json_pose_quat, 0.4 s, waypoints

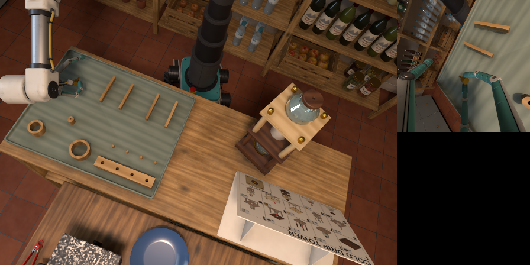R 364 -547 76, -59 24 -77, 71 -30 -64, 70, tips 0 -94 199, 13 -2 199, -13 11 202. Base. Camera 954 -243 1037, -39 14 -91, 2 99 15
{"arm": {"position": [0.364, -0.547, 0.076], "rotation": [0.283, -0.782, -0.521, 0.191], "gripper": 0.070, "thumb": [0.000, -0.094, 0.199], "index": [0.013, -0.002, 0.199], "middle": [-0.013, 0.011, 0.202]}, "base": [0.000, 0.000, 0.000]}

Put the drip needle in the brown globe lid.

{"arm": {"position": [0.364, -0.547, 0.077], "rotation": [0.285, -0.782, -0.521, 0.191], "gripper": 0.072, "index": [0.014, 0.017, 0.200], "middle": [-0.006, 0.009, 0.202]}}
